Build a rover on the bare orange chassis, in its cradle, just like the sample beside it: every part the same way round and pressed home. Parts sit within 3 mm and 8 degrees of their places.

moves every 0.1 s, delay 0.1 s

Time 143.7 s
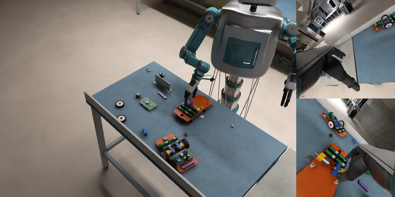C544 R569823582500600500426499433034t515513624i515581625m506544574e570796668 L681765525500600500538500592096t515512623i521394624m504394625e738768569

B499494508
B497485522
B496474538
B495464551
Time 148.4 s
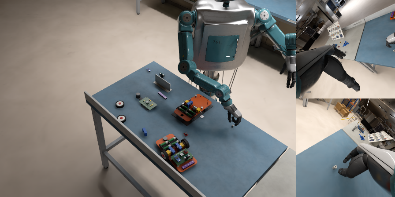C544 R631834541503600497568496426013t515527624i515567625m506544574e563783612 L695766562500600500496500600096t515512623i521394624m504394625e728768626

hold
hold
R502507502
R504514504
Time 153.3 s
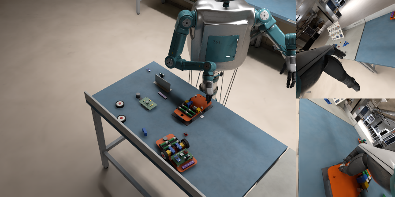C544 R598830585499600496488496401001t515535624i516557626m507545563e545801654 L695766562500600500496500600096t515512623i521394624m504394625e728768626

hold
R500505500
R500510501
R500511501
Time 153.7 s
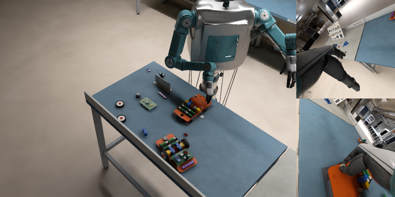C544 R598831585499600496488496401001t515535624i516557626m507545563e545801654 L695766562500600500496500600096t515512623i521394624m504394625e728768626

R500510500t500505499i501494498
R500506500t500502500i500498500
Rt500499500i500501500
Rt500499500i500501500
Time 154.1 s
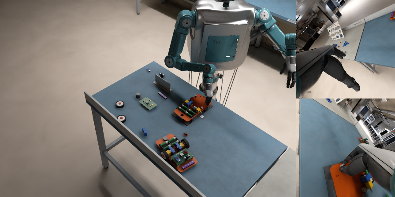C544 R599834585499600496488496401002t515535624i516558626m507545563e544801655 L695766562500600500496500600096t515512623i521394624m504394625e728768626

Rt500498500i500502500
Rt500498500i500502500
Rt500495500i499506500m500500502
Rt500496500m500500504
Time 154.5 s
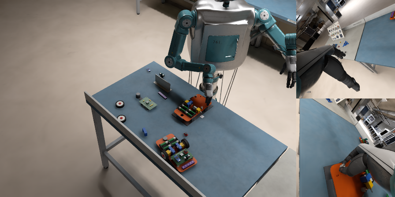C544 R599834585499600496488496401005t515532624i516560626m507545563e544801655 L695766562500600500496500600096t515512623i521394624m504394625e728768626

Rm500500505
Rm500499507
hold
Rm500501503
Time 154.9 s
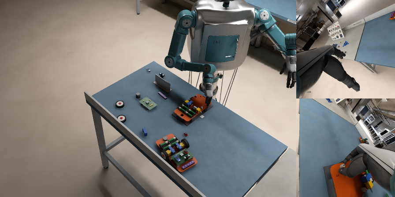C544 R598834585499600496488496401011t515529624i515565626m507544570e544801655 L695766562500600500496500600096t515512623i521394624m504394625e728768626

R500499500m500500502
R500495500m500500502
R500490500
R500483500m499500502
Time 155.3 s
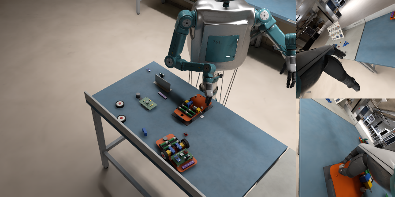C544 R598833585499600496488496401011t515529624i515565626m507544573e544801655 L695766562500600500496500600096t515512623i521394624m504394625e728768626

R500480500
R500483500
R500489500
R500495499
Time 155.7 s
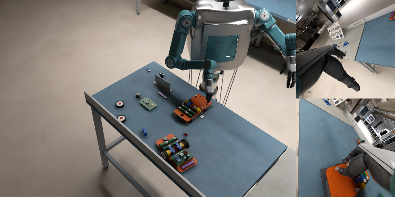C544 R598826585500600496488496401011t515529624i515565626m506544574e545801654 L695766562500600500496500600096t515512623i521394624m504394625e728768626

hold
R500500500
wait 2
R500499500 L500499500
Re500506495 Le500503495
Re501512493 Le499506491
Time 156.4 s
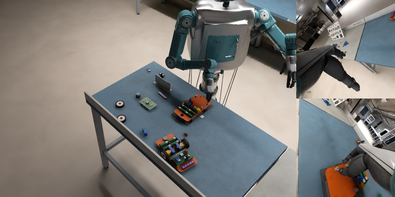C544 R598825585499600496488496401011t515529624i515565626m506544574e546801653 L695765562500600500496500600096t515512623i521394624m504394625e728768626

Re503516493 L500500500e499508489
Re504517492 Le500507488
R500499500e505519491 Le504504489
Re506519490 Le509499491
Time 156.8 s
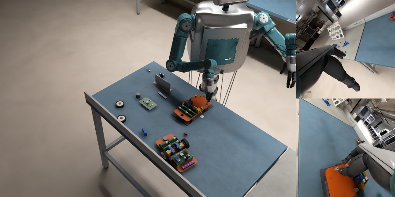C544 R598825585500600496488496401011t515529624i515565626m506544574e547807650 L695765562500600500496500600096t515512623i521394624m504394625e728771622

Re506517491 Le510497493
R501500500e505514492 L500500500e508498495
R500501500e504511494 Le506499497
R500501500e502507496 L500501500
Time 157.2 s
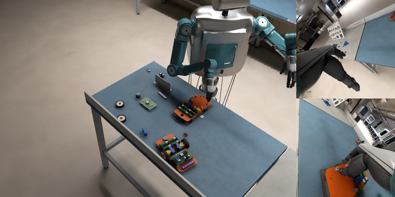C544 R599825585500600496488496401011t515529624i515565626m506544574e549814646 L695765562500600500496500600096t515512623i521394624m504394625e732770618

hold
hold
L500500500
hold
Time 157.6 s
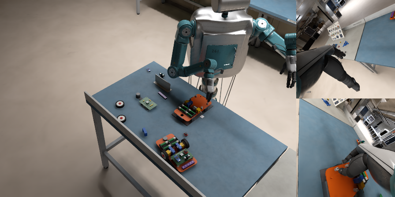C544 R599825585500600496488496401011t515529624i515565626m506544574e550816645 L695765562500600500496500600096t515512623i521394624m504394625e732770618

hold
R493500496t500497500i500503499
R485500492500498499500t500491500i500509499
R474500487500496499500t500486500i500514500
R464500482500496500500t500484500i500516500
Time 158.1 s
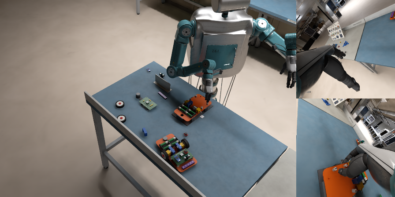C544 R596825583500600496489496401015t515526624i515567625m506544574e547815645 L695766562500600500496500600096t515512623i521394624m504394625e732770618

R456500477500495500500
R452500474501494500500
R450499474501494500500
R450499474500494500500
